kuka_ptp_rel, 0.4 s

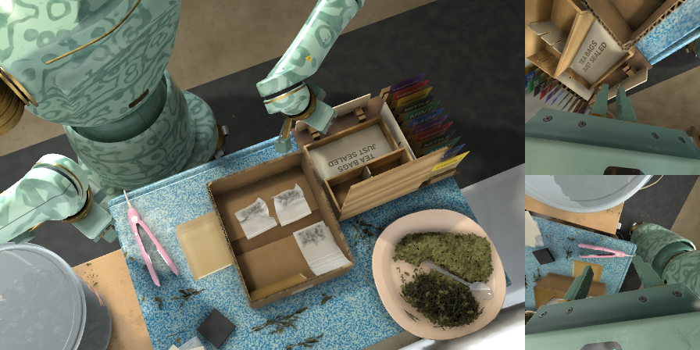R joints 120 64 -78 135 -114 129 -67, 394 -252 214, -6 0 -100, -100 -8 6, 72. L joints 119 35 -102 115 124 -125 40, 527 203 118, 17 37 -91, -97 -8 -22, 16. Torso joints 139. Base. Camera 795 -219 1147, -25 23 -94, 72 69 -2

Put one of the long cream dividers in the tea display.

L: PTP_REL {A1 4.57, A2 -8.75, A3 -8.65, A4 5.81, A5 6.80, A6 -8.67, A7 -3.37}
